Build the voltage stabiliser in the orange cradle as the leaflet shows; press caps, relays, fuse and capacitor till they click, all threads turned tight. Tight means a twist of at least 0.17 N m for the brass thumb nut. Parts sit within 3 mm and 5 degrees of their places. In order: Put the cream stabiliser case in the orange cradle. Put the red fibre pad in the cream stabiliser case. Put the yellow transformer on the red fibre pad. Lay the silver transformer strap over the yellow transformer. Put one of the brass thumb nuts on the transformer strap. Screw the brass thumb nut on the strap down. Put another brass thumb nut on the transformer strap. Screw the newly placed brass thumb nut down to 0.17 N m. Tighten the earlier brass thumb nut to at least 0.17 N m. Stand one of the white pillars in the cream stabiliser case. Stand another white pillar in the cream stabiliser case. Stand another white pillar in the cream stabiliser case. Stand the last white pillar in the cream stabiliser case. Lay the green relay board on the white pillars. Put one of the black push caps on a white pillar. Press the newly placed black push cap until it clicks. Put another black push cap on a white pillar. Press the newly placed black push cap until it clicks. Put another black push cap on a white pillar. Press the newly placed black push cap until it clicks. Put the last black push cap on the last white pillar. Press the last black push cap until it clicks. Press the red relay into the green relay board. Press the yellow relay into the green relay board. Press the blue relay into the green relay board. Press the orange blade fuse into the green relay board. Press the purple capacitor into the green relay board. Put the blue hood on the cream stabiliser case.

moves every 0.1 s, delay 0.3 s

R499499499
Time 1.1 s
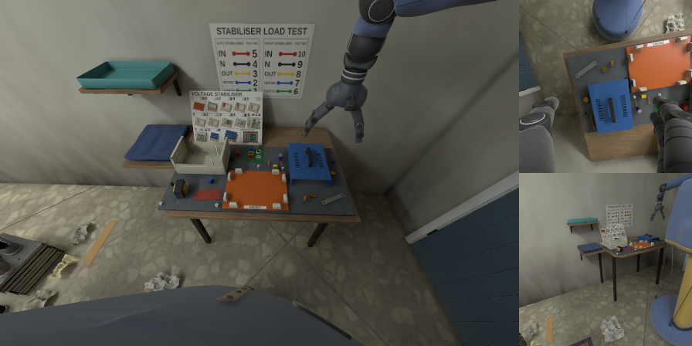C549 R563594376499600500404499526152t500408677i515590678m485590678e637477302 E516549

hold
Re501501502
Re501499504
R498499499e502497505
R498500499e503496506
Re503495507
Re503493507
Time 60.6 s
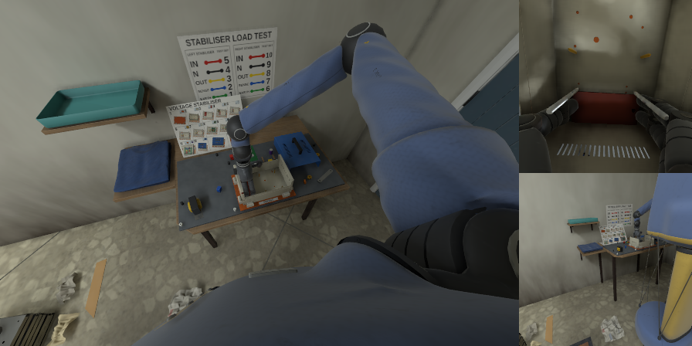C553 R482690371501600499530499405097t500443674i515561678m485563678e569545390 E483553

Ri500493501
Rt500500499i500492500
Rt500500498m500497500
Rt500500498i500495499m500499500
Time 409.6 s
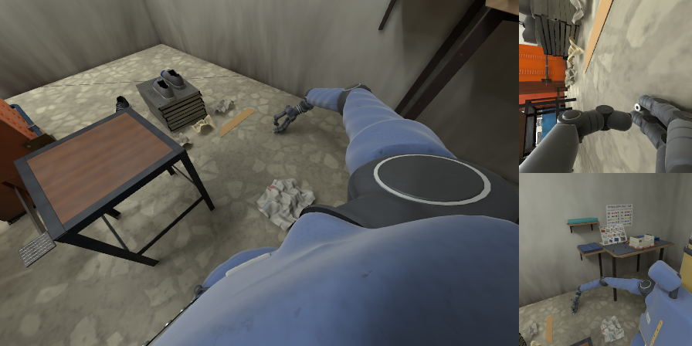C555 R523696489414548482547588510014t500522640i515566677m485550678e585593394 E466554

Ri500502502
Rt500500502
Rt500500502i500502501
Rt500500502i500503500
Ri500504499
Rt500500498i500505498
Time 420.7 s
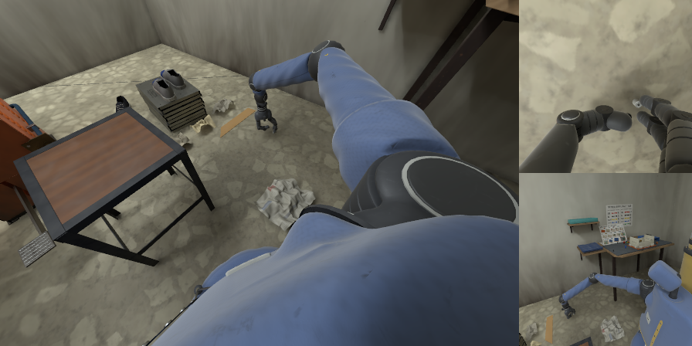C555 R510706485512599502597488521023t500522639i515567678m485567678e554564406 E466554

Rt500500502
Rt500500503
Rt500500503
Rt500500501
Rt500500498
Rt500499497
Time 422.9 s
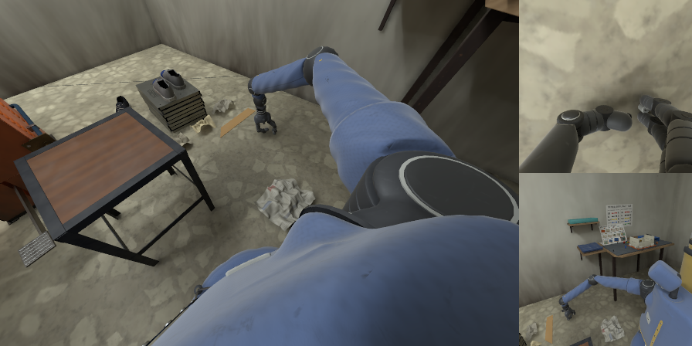C555 R509712485513599503597487521023t500522639i515567678m485568678e550568406 E466554

R500495500i500495501
Rt500500502m500498502
Rt500500502m500500501
R500498500500500500500t500500501i500501499m500504500
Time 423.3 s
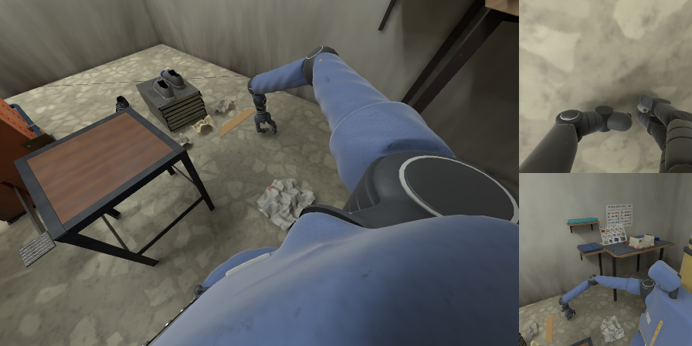C555 R509711485513599503597487521022t500522639i515566678m485566678e550568406 E466554

Rt500500498i500504499m500506499
Ri500507498m500509498
Ri500507498m500508497
hold
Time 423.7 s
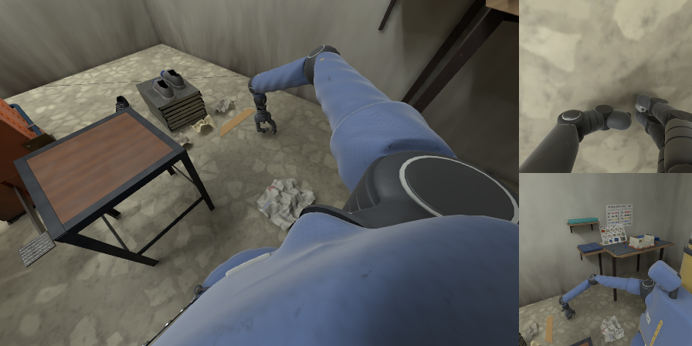C555 R509711485512599503597487521019t500522642i515563679m485564679e551568406 E466554

hold
R500492500
R500487499
R500485500
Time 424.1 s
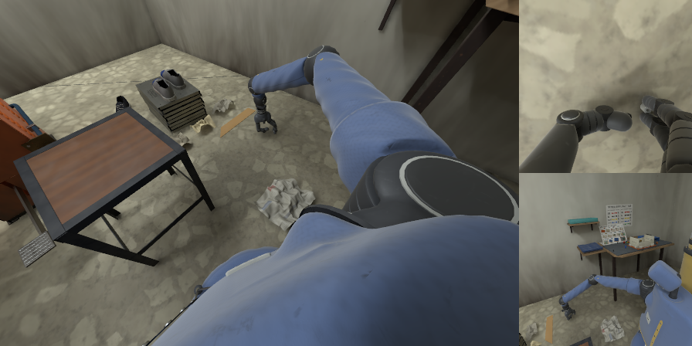C555 R509711485512599502597487521028t500522639i515572677m485572677e551568406 E466554

R501487500
R500487499
R500487499
R499491500
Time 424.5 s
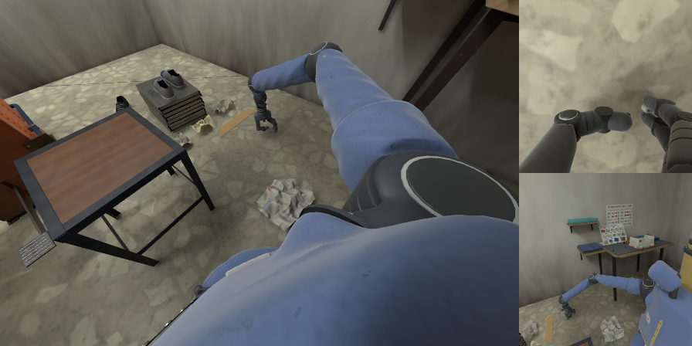C555 R509707485512599503597487521028t500522639i515572676m485573676e553565406 E466554

hold
hold
hold
hold
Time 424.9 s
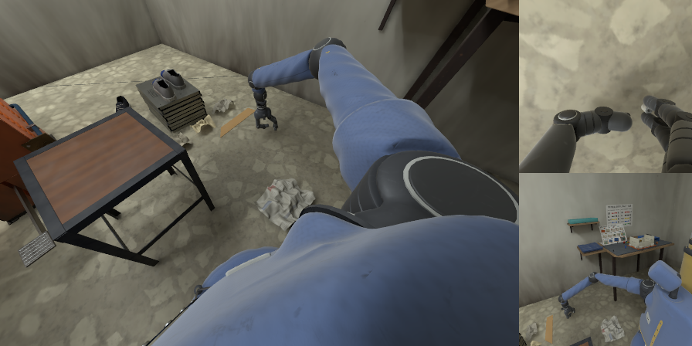C555 R509703485512599503597487521028t500522639i515572676m485573676e554563406 E466554

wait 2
R501497500
R501495500
R500492500e497498499
R500488500e496494500
R500484500e496490500
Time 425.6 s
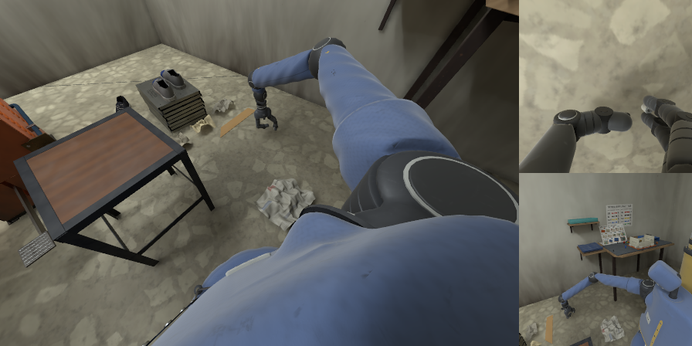C555 R509703485512599502597487521028t500522639i515572676m485573676e554563406 E466554

R500483499e497489500
R500479499e498486500
R500477500e498485499
R500476500e497484500
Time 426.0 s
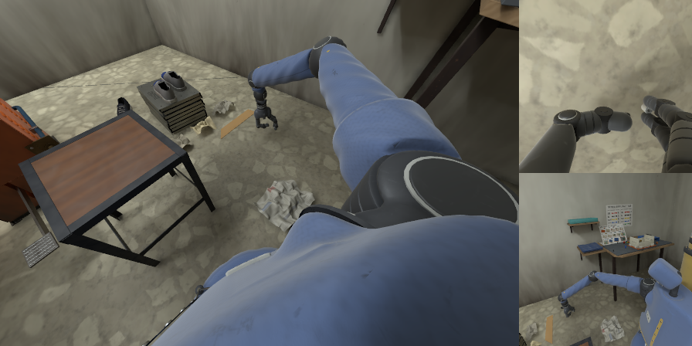C555 R509702485512599503597487521028t500522639i515572676m485573676e554563406 E466554

R500478499e496485500
R500478499e496484500
R500478500e496483499
R500477500e496483500
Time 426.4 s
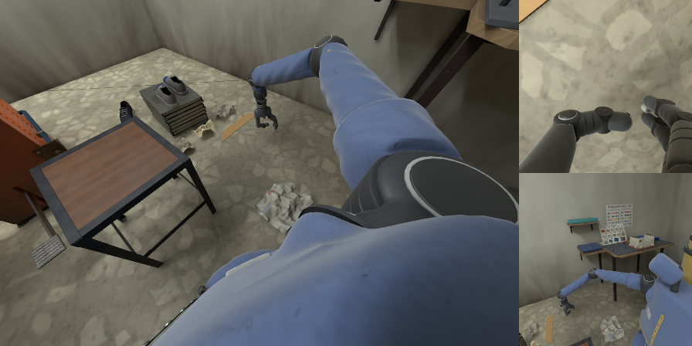C555 R509701485512599503597487521028t500522639i515572676m485573676e555562406 E466554

R500478500e497484499
R500480499e497487500
R500480499e497487500
R500482500e496488499
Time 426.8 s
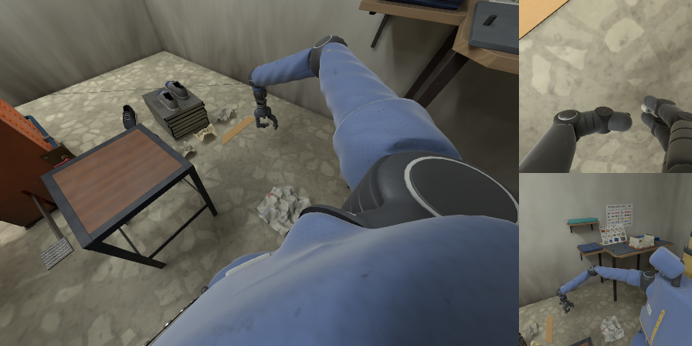C555 R509701485512599503597487521028t500522639i515572676m485573676e554562406 E466554

R500479500e496486500
R500480499e496486500
R500480499e496486500
R500479500e496486500
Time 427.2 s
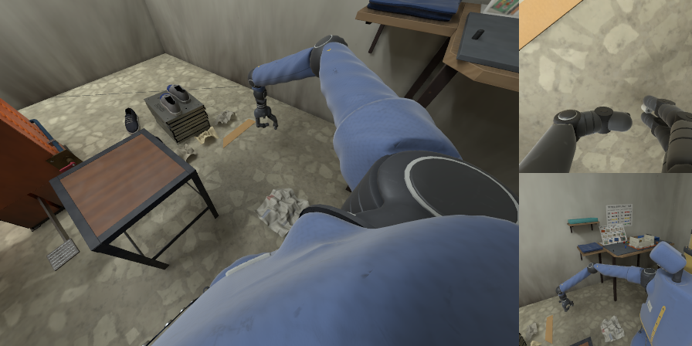C555 R509702484512599502597487521028t500522639i515572676m485573676e555562406 E466554

R500481500e496488500
R500483499e496490500
R500482499e496488500
R500480500e496487500
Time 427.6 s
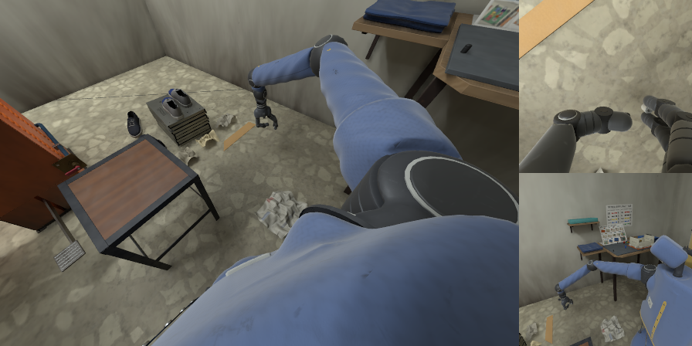C555 R509701485512599503597487521028t500522639i515572676m485573676e555562406 E466554

R500481499e496488500
R500478499e496485500
R500477500e496483499
R500477500e495483500
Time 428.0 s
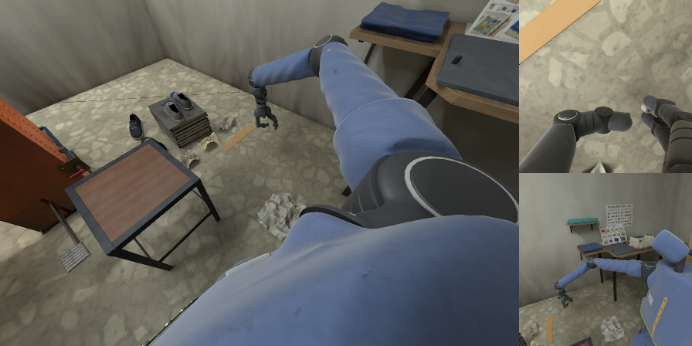C555 R509701484512599503597487521028t500522639i515572676m485573676e555562406 E466554

R500478499e496484500
R500480499e497486499
R501478499e497485500
R500478500e495486500
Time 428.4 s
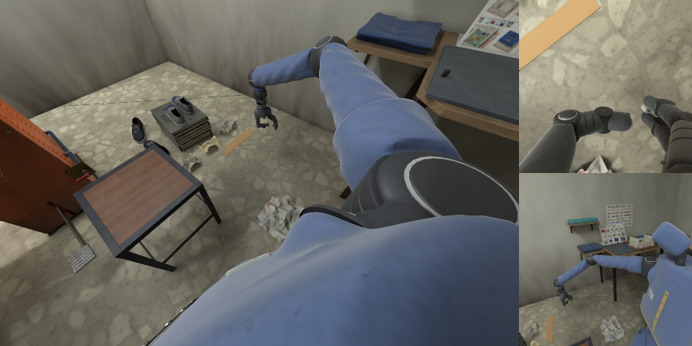C555 R509702484512599502597487521028t500522639i515572676m485573676e555563406 E466554

R500477500e495484500
R500478499e495483500
R500478499e496484500
R500481499e496488500
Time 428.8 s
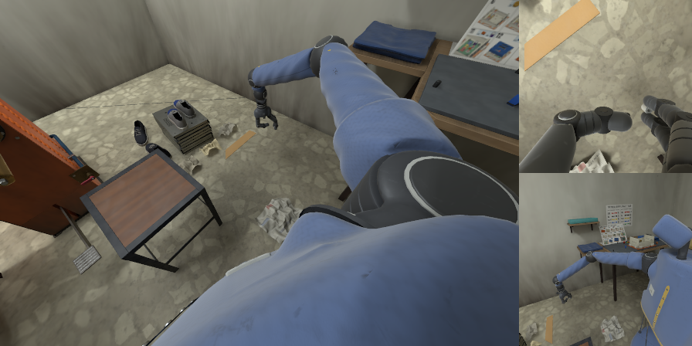C555 R509701484512599502597487521028t500522639i515572676m485573676e555563406 E466554

R500482499e496489500
R500481499e496488500
R500480499e496487500
R500481500e496489499
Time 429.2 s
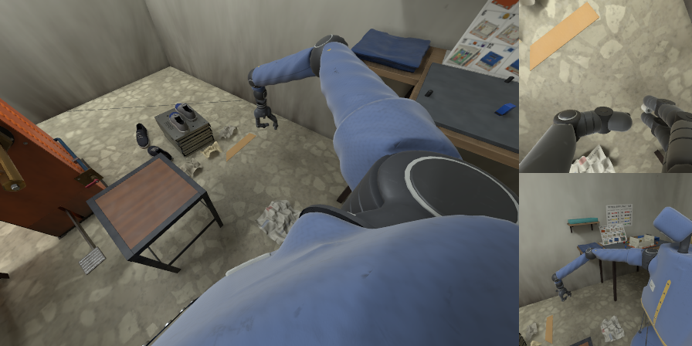C555 R509701484512599502597487521028t500522639i515572676m485573676e555562406 E466554

R500481500e494488500
R500480499e494485500
R500477499e495483500
R500475499e496482500
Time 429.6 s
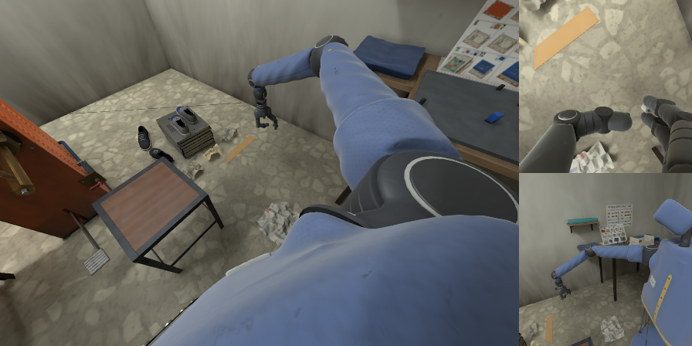C555 R509701484512599503597487521028t500522639i515572676m485573676e555562406 E466554

R500476499e496484500
R500479499e495486500
R500478499e495485500
R500477499e495483500
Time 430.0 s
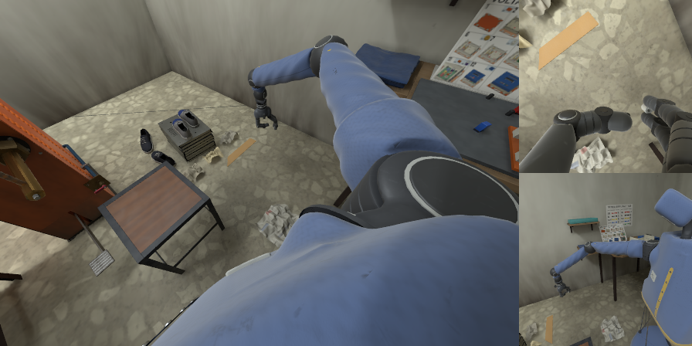C555 R509701484512599503597487521028t500522639i515572676m485573676e555562406 E466554

R500479499e494484500
R500482499e494487500
R500484499e494490500
R500488499e495494499
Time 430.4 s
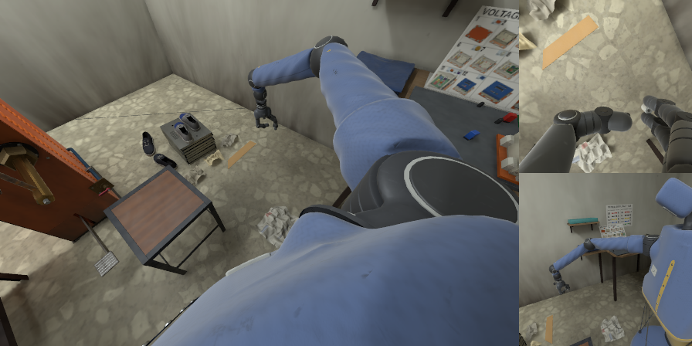C555 R509702484512599503597487521028t500522639i515572676m485573676e555563406 E466554

R500492499e494498500
R500495499
hold
hold
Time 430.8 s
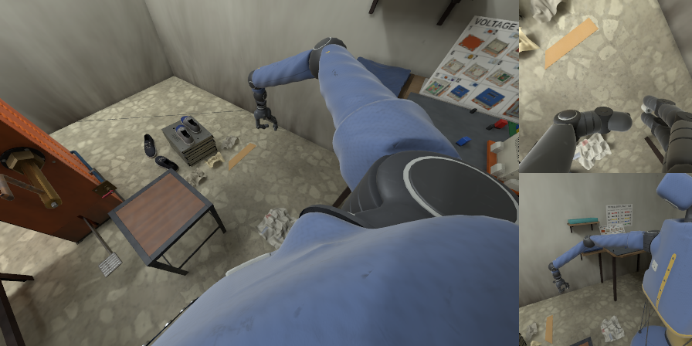C555 R509704484512599502597487521028t500522639i515572676m485573676e554563406 E466554

hold
hold
R500495499
R500491499e495498500
R500487499e495494500
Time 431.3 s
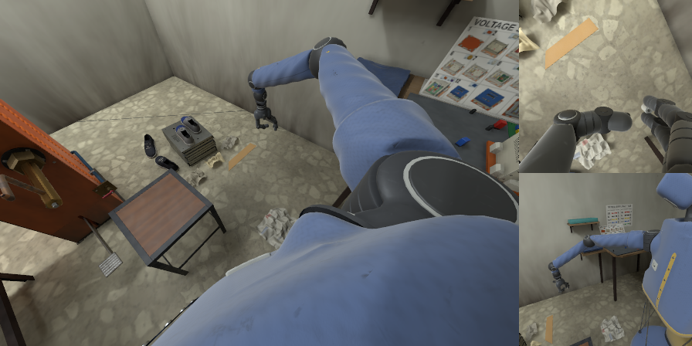C555 R509703484512599502597487521028t500522639i515572676m485573676e554562406 E466554

R500483499e494490500
R500480499e495488500
R500476499e496484500
R500474498e497483500
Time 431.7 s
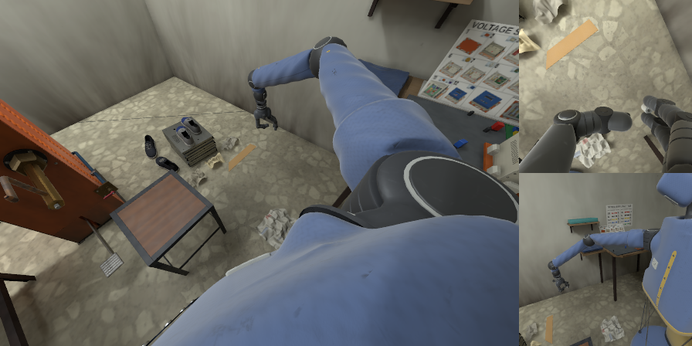C555 R509703484512599503597487521028t500522639i515572676m485573676e554563406 E466554

R500474499e496482500
R500477499e495484500
R500480499e494487500
R500478500e494486500
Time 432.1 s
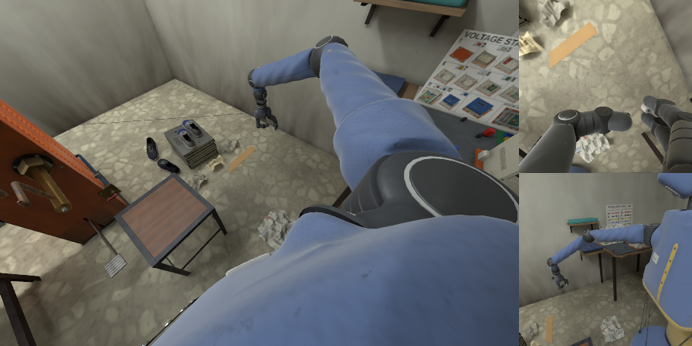C555 R509702484512599503597487521028t500522639i515572676m485573676e555563406 E466554

R500476499e495484500
R500476499e495483500
R500479499e494486500
R500479499e494486500
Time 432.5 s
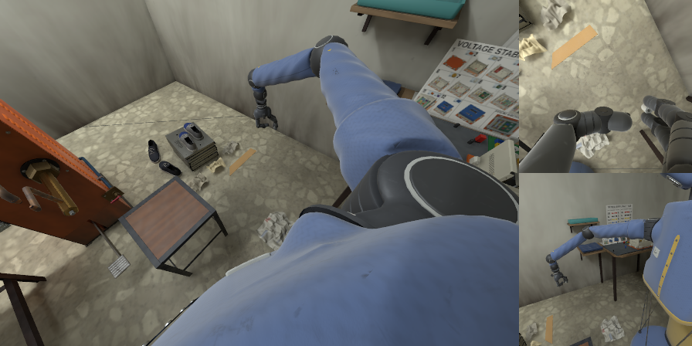C555 R509702484512599502597487521028t500522639i515572676m485573676e555563405 E466554

R500477499e495483499
R500476499e495483500
R500479499e494487500
R500478499e496487499
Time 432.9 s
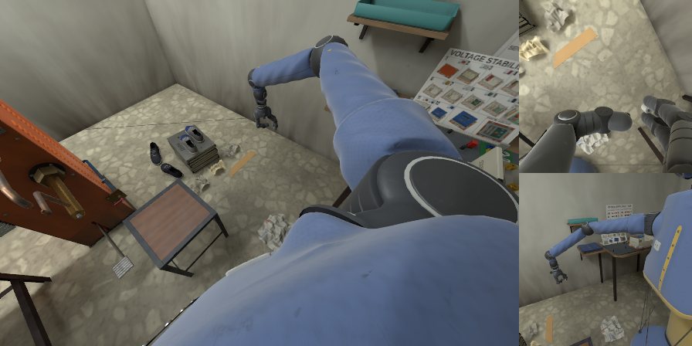C555 R509702484512599502597487521028t500522639i515572676m485573676e555563405 E466554

R500477499e494484499
R500476498e494482500
R499475498e494481500
R500477499e495485500
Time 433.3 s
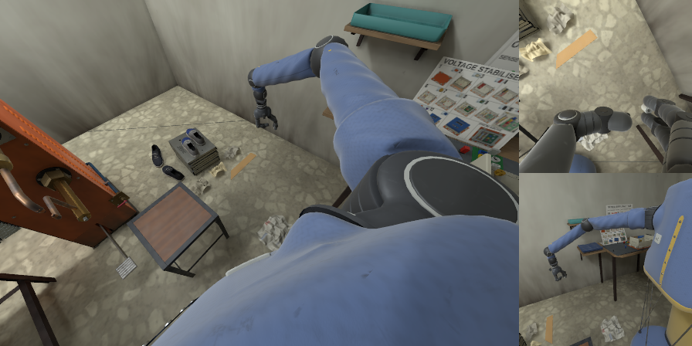C555 R509701484512599503597487521028t500522639i515572676m485573676e555563405 E466554

R500481499e494488500
R501481499e495488500
R500482499e494489500
R500481499e494489500
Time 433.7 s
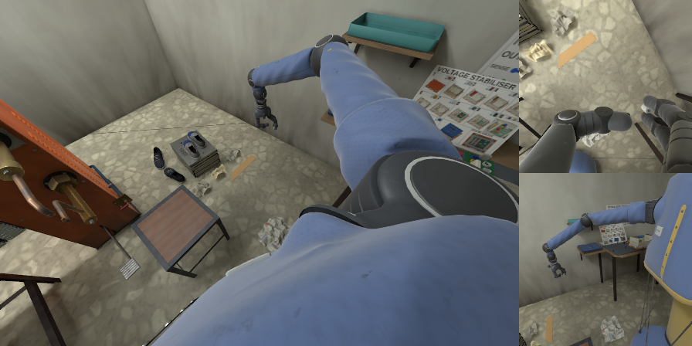C555 R509701484512599503597487521028t500522639i515572676m485573676e555562405 E466554

R500480498e494488500
R500477499e494485500
R500477499e494484500
R499480498e494487500
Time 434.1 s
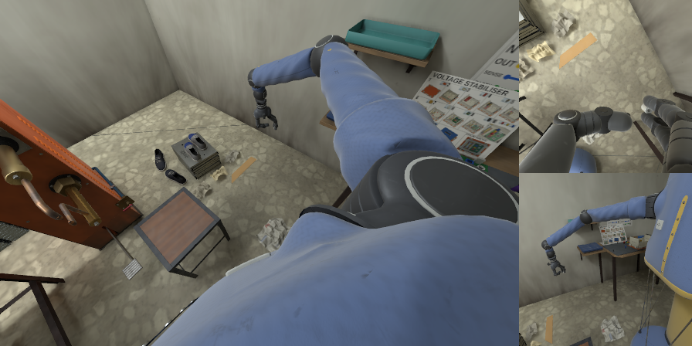C555 R509701484512599502597487521028t500522639i515572676m485573676e555562405 E466554

R500481498e494488500
R500478499e494485500
R500478499e494486500
R500479498e494487500
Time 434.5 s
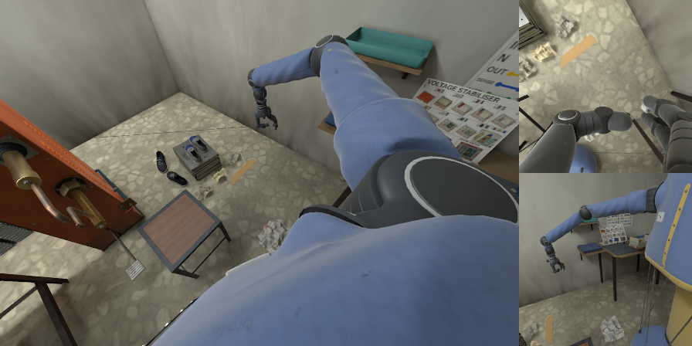C555 R509701484512599502597487522028t500522639i515572676m485573676e555562405 E466554

R500477499e493484500
R500476499e494483500
R500479498e494486500
R500481498e493487500
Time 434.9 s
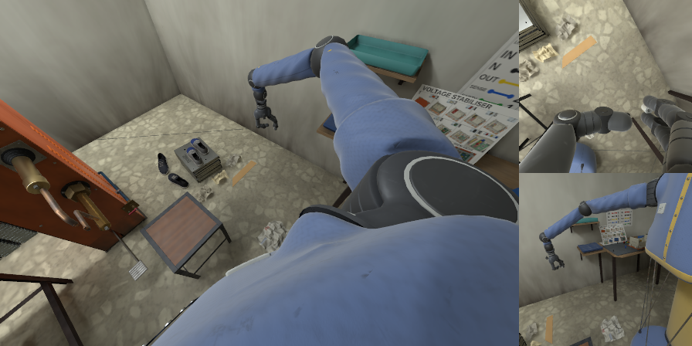C555 R509702484512599502597487521028t500522639i515572676m485573676e555563405 E466554

R500482499e492488500
R500485499e492491500
R500489498e493496500
hold
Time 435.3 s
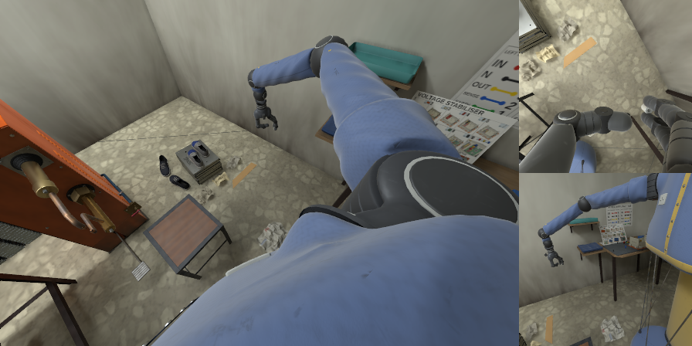C555 R509702484512599502597487521028t500522639i515572676m485573676e555563405 E466554

hold
hold
hold
hold
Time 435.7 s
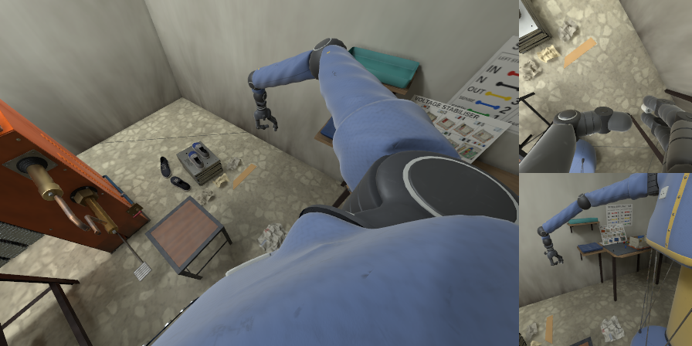C555 R509704484512599502597487521028t500522639i515572676m485573676e554563405 E466554

R499495498
R495487493500504500500
R489478487500509500500
R485470481500513499500
R482465478500514499500
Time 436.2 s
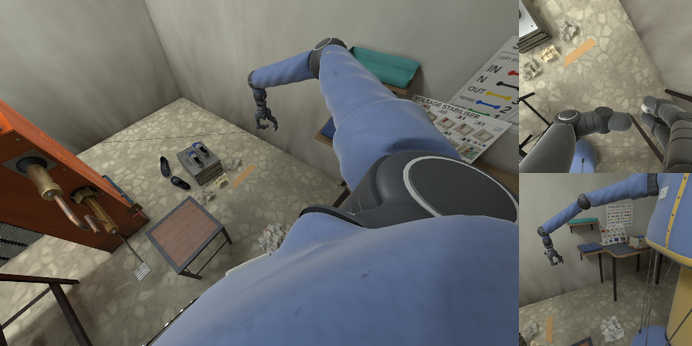C555 R509703483512599502597487521028t500522639i515572676m485573676e555563405 E466554

R480462477500515499500
R481462476500516499500
R481463475499519499500
R481465473499522500500
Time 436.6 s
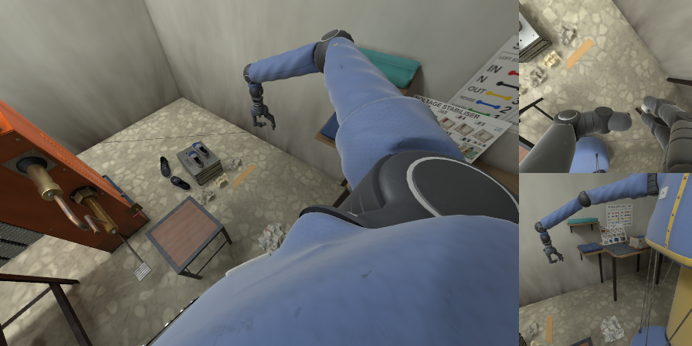C555 R503693477513599501599487505029t500522639i515572676m485573676e558557405 E466554

R481468468499527500500
R481472463499534499500e491470500
R484480459498539499500e494473500
R485483457498543499500
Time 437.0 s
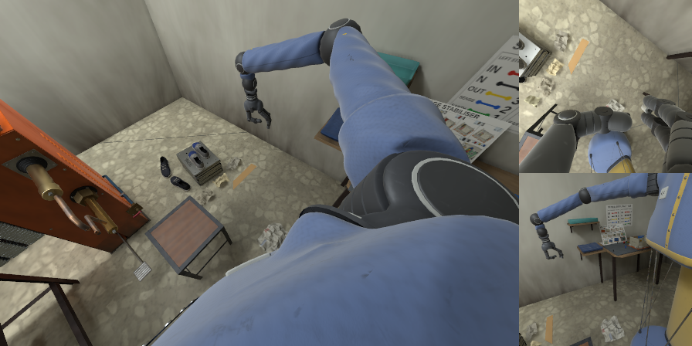C555 R495678467513599498597487478029t500522639i515572676m485573676e561551405 E466554

R488490458498543500500
R491495459498543500500
R491495460498542500500
R490495460498542500500e521511497
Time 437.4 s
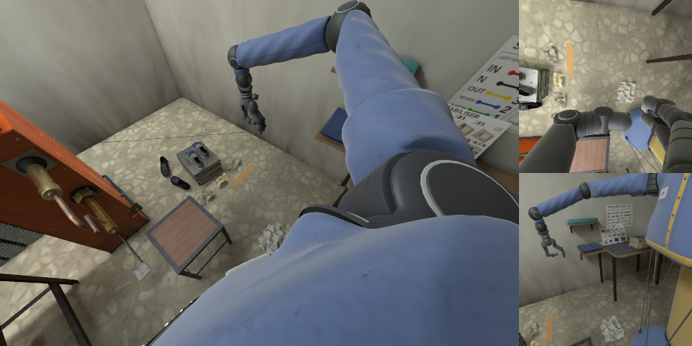C555 R488669451511599491572486432029t500522639i515572676m485573676e563543405 E466554

R489494461498541500500e521510497
R490494460498541500500e522512495
R490495460498540501500e524512495
R490494461499540501500
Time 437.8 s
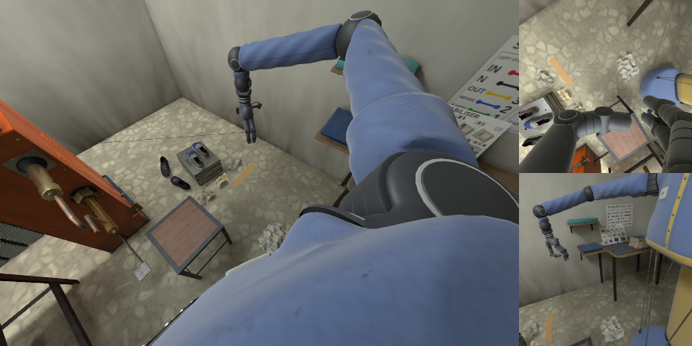C555 R483667435504599486519486403029t500522639i515572676m485573676e572547403 E466554

R491495461499540501500
R490495461498539501500
R491495462498538501500e516508495
R491494462498539501500e513506496
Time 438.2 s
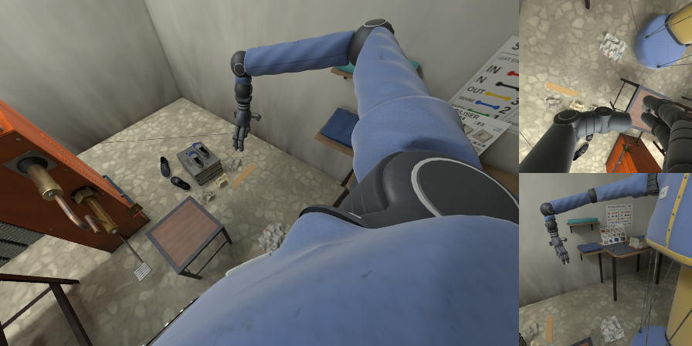C555 R479665419495599486461485409029t500522639i515572676m485573676e582551401 E466554

R491494462499538501500e511508496
R491495463499537501500e508507497
R491495464499536501500
R491494465499535500500
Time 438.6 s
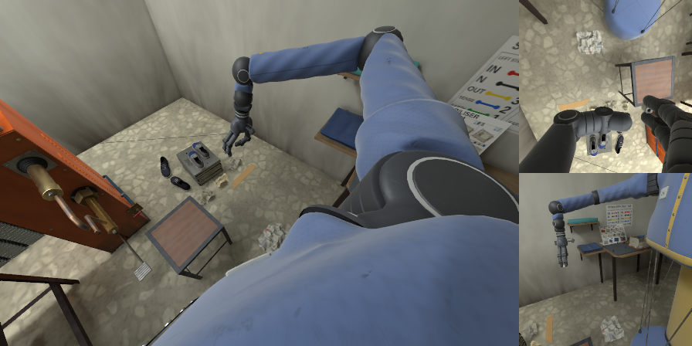C555 R475663403487599491418484445029t500522639i515572676m485573676e589554399 E466554

R491495465499534500500
R491495465499534500500e485503504
R493496469499530500500e484497505
R493496476500523500500e483489506
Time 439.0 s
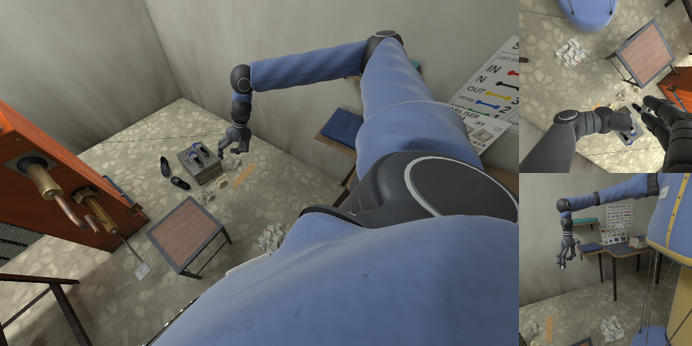C555 R471661389483599499402483495029t500522639i515572676m485573676e589557399 E466554

R497498485500514500500e488489503
R498496493500507500500e495492501
Re502497500
hold
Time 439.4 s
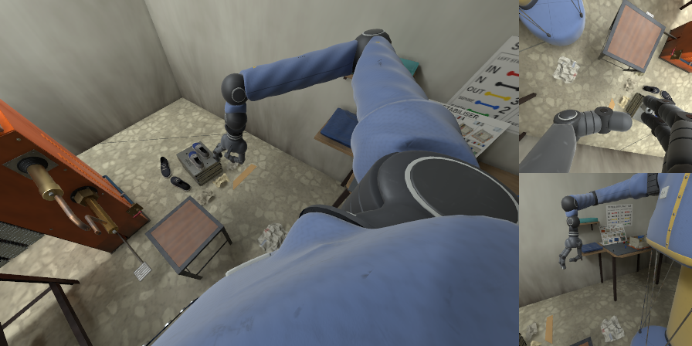C555 R468660377484598506409483537029t500522639i515572676m485573676e581555401 E466554

hold
hold
hold
R499499498
